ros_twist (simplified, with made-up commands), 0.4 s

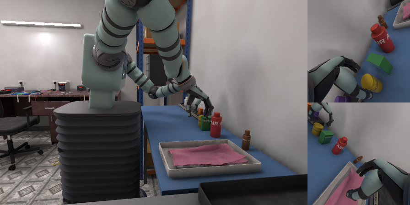R 402 -289 151, 0 0 -100, 100 1 0, 49, tips 12 9 104, 18 70 105, 4 70 105. L 538 -3 83, 0 1 -100, -93 37 1, 62, tips 12 -2 105, 18 -76 106, 3 -76 105. Base. Camera 187 -861 308, 8 98 -19, 100 -8 1

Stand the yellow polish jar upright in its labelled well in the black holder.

right_twist: {linear: {x: 0.000, y: 0.000, z: 0.000}, angular: {x: 0.00, y: 0.00, z: 0.00}}
right_gripper: {position: 0.049}
right_thumb: {thumb_x: 0.000, thumb_y: 0.000, thumb_z: 0.000}
right_index: {index_x: 0.000, index_y: 0.000, index_z: 0.000}
right_middle: {middle_x: 0.000, middle_y: 0.000, middle_z: 0.000}
left_twist: {linear: {x: 0.001, y: 0.000, z: -0.023}, angular: {x: 0.00, y: 0.00, z: 0.00}}
left_gripper: {position: 0.061}
left_thumb: {thumb_x: 0.000, thumb_y: 0.000, thumb_z: 0.000}
left_index: {index_x: 0.000, index_y: 0.000, index_z: 0.000}
left_middle: {middle_x: 0.000, middle_y: 0.000, middle_z: 0.000}
cmd_vel: {linear: {x: 0.000, y: 0.000}, angular: {z: 0.000}}
